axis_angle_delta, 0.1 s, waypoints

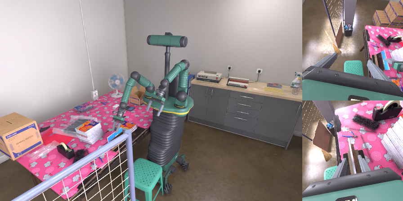R 601 -214 932, 55 7 -83, 12 -99 0, 40. L 489 162 1212, 57 -4 -82, -8 -100 0, 110. Base. Camera 1448 886 1865, -72 -56 -41, -61 79 0

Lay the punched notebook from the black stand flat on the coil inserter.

right position: 0.5 0.1 -2.3; rotation: 0.50 -0.11 -0.86 0.7
left position: 0.0 0.0 0.0; rotation: -0.77 0.59 0.23 0.4
